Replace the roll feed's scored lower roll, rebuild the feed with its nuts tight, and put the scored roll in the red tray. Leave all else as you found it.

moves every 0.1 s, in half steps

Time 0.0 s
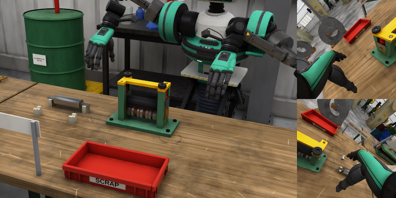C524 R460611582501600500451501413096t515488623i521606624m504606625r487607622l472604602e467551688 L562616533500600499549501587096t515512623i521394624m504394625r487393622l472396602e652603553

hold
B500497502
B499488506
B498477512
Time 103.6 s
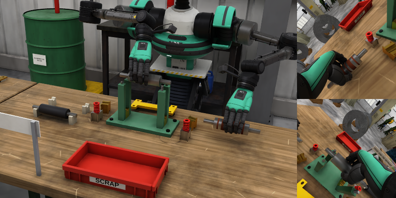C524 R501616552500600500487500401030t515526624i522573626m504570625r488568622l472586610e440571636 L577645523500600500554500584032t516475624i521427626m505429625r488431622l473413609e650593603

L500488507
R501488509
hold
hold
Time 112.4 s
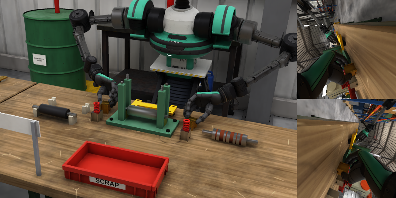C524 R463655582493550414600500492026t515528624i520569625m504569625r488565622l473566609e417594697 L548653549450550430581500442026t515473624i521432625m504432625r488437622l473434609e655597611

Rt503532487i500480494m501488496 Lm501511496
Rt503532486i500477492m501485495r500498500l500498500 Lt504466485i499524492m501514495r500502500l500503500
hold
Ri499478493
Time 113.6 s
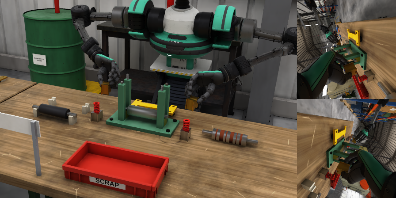C524 R464630581493550414600500491025t516529624i522569625m503568625r488563622l473565609e418588702 L548628549449551430581500442024t517471624i520431625m504432626r488439622l472437609e658590614

R504372495501502497500 L493374497501498502500
R512380490501504494500 L484380498502496503500
R532406472502512489500 L458408498509488506500
R552440452505518482500 L431440497515480509500e462506441
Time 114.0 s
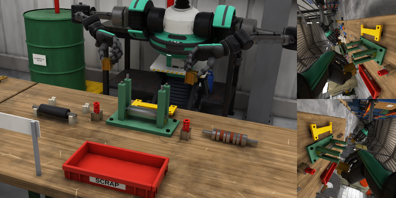C524 R467605579490552415599497487025t516529624i522569625m503568625r488563622l473565609e417585699 L543604549452552430584504445024t516471624i520431625m504432626r488439622l472437609e656588611

R564474440506522477500 L413472494519474511500
R565496439505524475500 L410494494519474511500
R558510450503520479500 L422512498516478511500t501467486i501524492
R547520465502514484500 L443520501513484509500
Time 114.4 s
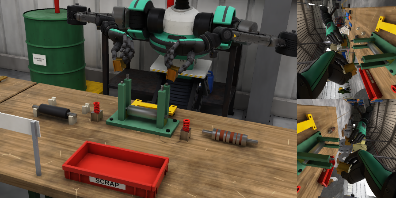C524 R479604566485558420594483470024t516529623i522569625m503568625r488563622l473565609e417584681 L526602547460558429591516462025t516471624i520432625m504432626r488439622l472437609e645590597

R527532483502508492500 L472530504508490505500
R509536496e502504489 L491534504
R501524502e499502503 L499524503
hold
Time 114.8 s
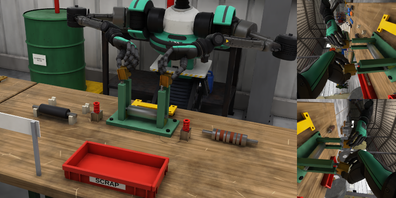C524 R483610564485559421592480467024t516529623i522569625m503568625r488563622l473565609e417585677 L522608547462560430592519467023t512471623i524433626m504432626r488439622l472437609e642592595

L502500503t506467486i497522492m500514494
hold
hold
Lt507467486
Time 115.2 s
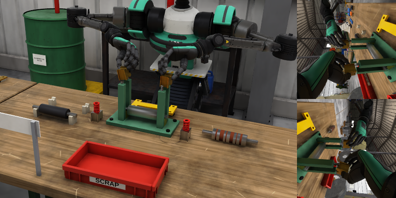C524 R482610564485559421592480467024t516529623i522569625m503568625r488563622l473565609e417585677 L522609547462560430592519467023t512471623i523432626m504432626r488439622l472437609e642592595

hold
hold
R497504502499500498500 L499502503509488506500
R495512503499502498500 L499508506518476510500t507467486i497523492
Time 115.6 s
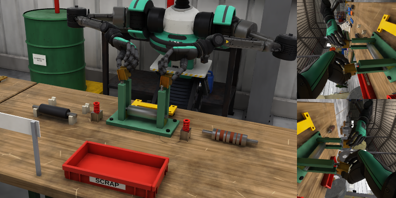C524 R482610564485559421592479467024t516529623i522569625m503568625r488563622l473565609e417585677 L522609547463561430593522471024t513471623i523432626m504432626r488439622l472437609e642593595

R495514503 L499510506513482506500
R498508501t502532486i498478492m501486495 L499508503
R500504496498500501500 L501504497498500501500
R500502496494500502500 L500502496494500502500
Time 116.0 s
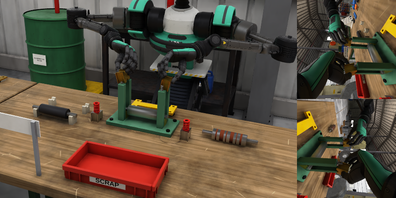C524 R481613563484559421592479466024t516529624i521568625m503568625r488563622l473565609e417587678 L522612547467564431594526479024t515471624i523432626m504433625r488439622l472437609e641594594

R500504500484500505500 L502504499484500505500
R502508506479500509500 L502508506479500509500
R508508505487500509500 L497508509483500504500
R512504500497500509500 L489504509492500495500
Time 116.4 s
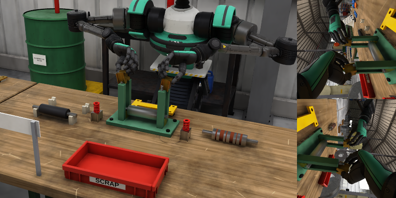C524 R482614564482549415593479468024t516529624i521568625m503568626r488563622l473565609e417591679 L522613548465555424593527476024t514471624i523432626m504433625r488439622l472437609e643597596

R512502497504500514500 L488502508494500487500
R509502499506500517500 L492504505494500483500t508466485
R507504500506498520500 L493508504491500479500
R507506500509498521500 L495510503493500478500
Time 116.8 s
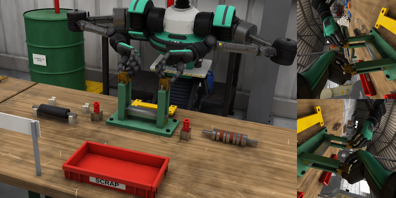C524 R484615564476549416594492468025t515528624i521568625m503568626r488563622l473565609e418589675 L521613549471554421596514475024t513472624i523433626m504433625r488439622l472437609e640597593

R504504500506500513500 L496510500497500485500
hold
R500498500
Lt509465485
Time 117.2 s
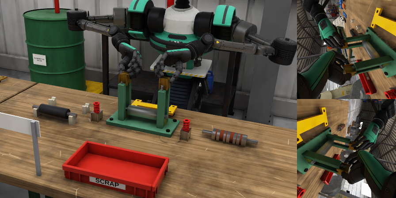C524 R484616564473550418595499468024t515528623i521568625m503568626r488563622l473565609e418588673 L520613549474554420596508474024t514472624i523433625m504433625r488439622l472437609e638596592

hold
hold
hold
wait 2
R499500498
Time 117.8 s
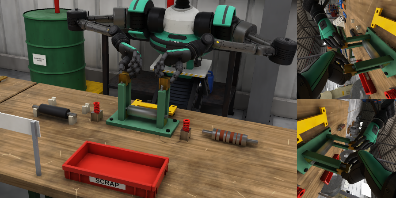C524 R484616564473550418595498468024t515528623i521568625m503568626r488563622l473565609e418588673 L520613549474554420596508474024t514472624i523433625m504433625r488439622l472437609e638596592

hold
hold
hold
Rt502533486i499479493m501486493 L501494497t510465484i497523491
L501482497
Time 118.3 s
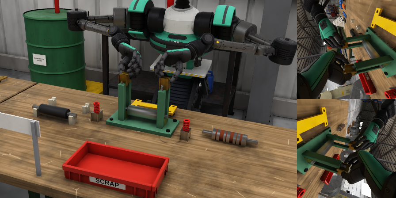C524 R484616563473550418595498468024t515528624i521568625m503568625r488563622l473565609e418588673 L520613549474554420596508475024t515472624i522433626m504433625r488439622l472437609e638596592

L501480497507500503500
L500480500512500507500t505464484i499522492m501510496
L503482501515500509500
L503484501515502509500
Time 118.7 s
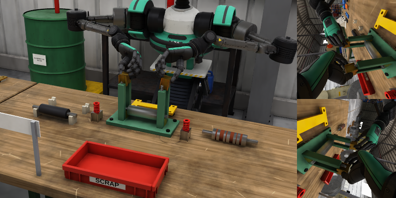C524 R484616563473550418595498468024t515528624i521568625m503568625r488563622l473565609e418588673 L521610548472560425596513475023t521472624i519433625m504435625r488439622l472437609e639594592

R500498500 L505490497515502509500t500465485i501523492
L505492497515500509500
L507492496515500509500
L505494497515500509500t498466485
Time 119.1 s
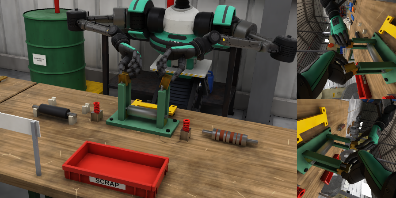C524 R484616563473550418595498468024t515528624i521568625m503568625r488563622l473565609e418588673 L521609548467566432595522476023t521472624i520432625m504435625r488439622l472437609e640593593

L505492497515502509500
L505494497513502506500
L503494498508500505500t498466485i500524491
hold
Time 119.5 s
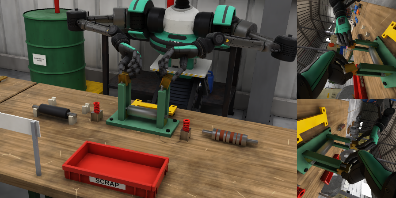C524 R484616563473550418595498468024t515528624i521568625m503568625r488563622l473565609e418588673 L522609547463570439593529478023t518471624i520432625m504434625r488439622l472437609e641593594

hold
hold
hold
hold
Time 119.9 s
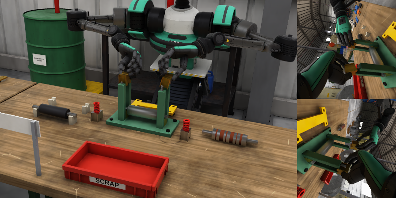C524 R484616563473550418595498468024t515528624i521568625m503568625r488563622l473565609e418588673 L522609547463570439593529478024t516471624i520432625m504433625r488439622l472437609e641593594

hold
L503504501490506499500
L503508498482512498500
L502510499484510498500
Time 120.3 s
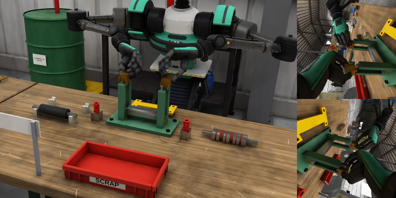C524 R484616563473550418595498468024t515528624i521568625m503568625r488563622l473565609e418588673 L522610547461565435592526471024t516471624i520432625m504433625r488439622l472437609e642593595

L500510500
L499506498498500501500t501467486m500512495
L498502494495500503500
L500504500484500505500
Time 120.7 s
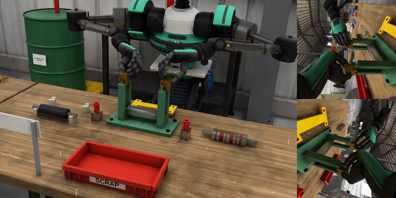C524 R484616563473550418595498468024t515528624i521568625m503568625r488563622l473565609e418588673 L522611546460562433591526469024t515471624i520432625m504433625r488439622l472437609e642594595

L502508506478500507500
L497506509483500504500
L491502508491500497500
L490502507494500487500
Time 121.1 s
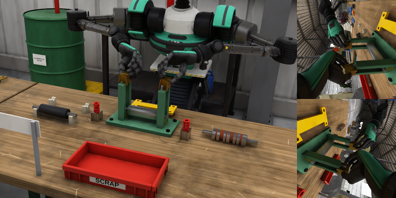C524 R484616563473550418595498468024t515528624i521568625m503568625r488563622l473565609e418588673 L521612548460555427592522467024t514471624i520432625m504433625r488439622l472437609e643596596

L492502505494500483500
L493504504491500479500
L496508505491500479500e483492485
L498508504496502486500e489492490
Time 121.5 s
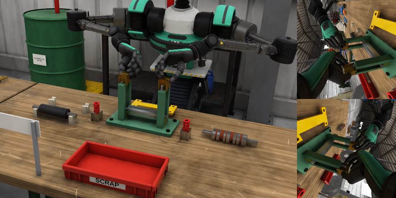C524 R484616563473550418595498468024t515528624i521568625m503568625r488563622l473565609e418588673 L520612548468555423594507466024t513471624i519432625m503433625r488439622l472437609e639595593

Le495496496
L501510502
hold
hold
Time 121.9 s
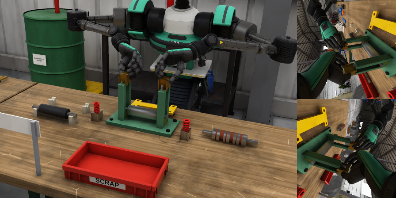C524 R484616563473550418595498468024t515528624i521568625m503568625r488563622l473565609e418588673 L520612548468555423594507466024t513471624i519432625m503433625r488439622l472437609e639594592

hold
hold
L501496502
L501484502
L502482499505498504500
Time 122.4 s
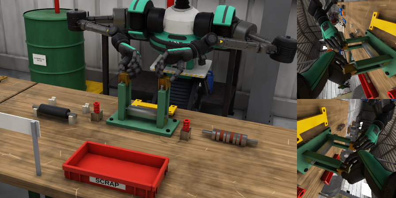C524 R484616563473550418595498468024t515528624i521568625m503568625r488563622l473565609e418588673 L520611548468556424594506466024t513471624i519432625m504433625r488439622l472437609e639594592

L503484498508496509500
L506490498510496512500
L508492497510496512500
L508496497510494512500
